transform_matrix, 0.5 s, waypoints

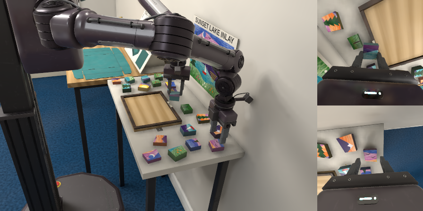R 562 -313 861, 0 0 -100, -2 -100 0, 59. L 517 -11 883, 0 0 -100, -88 47 0, 41. Base. Camera 91 -945 1445, 30 79 -53, 94 -33 4
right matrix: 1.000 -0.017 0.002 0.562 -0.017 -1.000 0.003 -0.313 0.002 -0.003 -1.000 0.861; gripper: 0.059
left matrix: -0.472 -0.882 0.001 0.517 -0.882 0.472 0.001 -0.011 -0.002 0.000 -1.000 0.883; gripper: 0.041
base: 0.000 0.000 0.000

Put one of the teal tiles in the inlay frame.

right matrix: 1.000 -0.017 0.002 0.562 -0.017 -1.000 0.002 -0.313 0.002 -0.002 -1.000 0.861
left matrix: -1.000 -0.019 0.001 0.477 -0.019 1.000 0.002 -0.035 -0.001 0.002 -1.000 0.883; gripper: 0.001
